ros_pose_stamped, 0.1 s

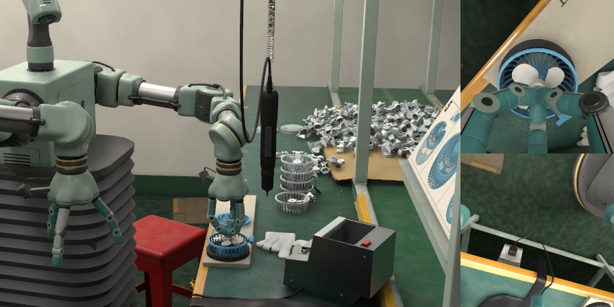R 295 -426 172, 0 0 -100, 0 100 0, 142, tips 0 -82 147, 71 41 147, -71 41 147. L 512 -58 68, 0 0 -100, 9 100 0, 0, tips 0 7 143, 5 -3 142, -6 -3 142. Base. Camera 905 -1697 786, -22 93 -30, 97 23 1
right_pose: {position: {x: 0.2950, y: -0.4261, z: 0.1720}, orientation: {x: 0.000, y: -1.000, z: -0.001, w: 0.001}}
right_gripper: {position: 0.1421}
right_thumb: {thumb_x: 0.0000, thumb_y: -0.0818, thumb_z: 0.1467}
right_index: {index_x: 0.0707, index_y: 0.0408, index_z: 0.1467}
right_middle: {middle_x: -0.0707, middle_y: 0.0408, middle_z: 0.1467}
left_pose: {position: {x: 0.5121, y: -0.0576, z: 0.0678}, orientation: {x: -0.046, y: -0.999, z: -0.001, w: 0.000}}
left_gripper: {position: 0.0000}
left_thumb: {thumb_x: 0.0000, thumb_y: 0.0073, thumb_z: 0.1428}
left_index: {index_x: 0.0049, index_y: -0.0025, index_z: 0.1421}
left_middle: {middle_x: -0.0059, middle_y: -0.0025, middle_z: 0.1421}
base: {forward: 0.0000, left: 0.0000, turn_left: 0.000}

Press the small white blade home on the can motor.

right_pose: {position: {x: 0.2952, y: -0.4262, z: 0.1719}, orientation: {x: 0.000, y: -1.000, z: -0.001, w: 0.001}}
left_pose: {position: {x: 0.5119, y: -0.0577, z: 0.0594}, orientation: {x: -0.046, y: -0.999, z: -0.001, w: 0.000}}
left_gripper: {position: 0.0122}
left_thumb: {thumb_x: 0.0000, thumb_y: 0.0142, thumb_z: 0.1468}
left_index: {index_x: 0.0131, index_y: -0.0066, index_z: 0.1468}
left_middle: {middle_x: -0.0131, middle_y: -0.0066, middle_z: 0.1468}
